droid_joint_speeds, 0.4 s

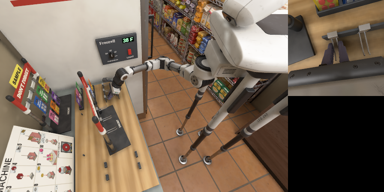R joints 60 71 -82 107 61 -72 23, 834 -8 916, 51 21 -83, 38 -93 0, 14. Torso joints 668. Base. Camera 529 583 1683, 5 -62 -78, -100 -6 -1

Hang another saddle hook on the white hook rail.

[-0.02, 0.05, 0.07, 0.02, 0.05, -0.06, 0.01, 1.00, 0.000, 0.000, 0.000, 0.000]
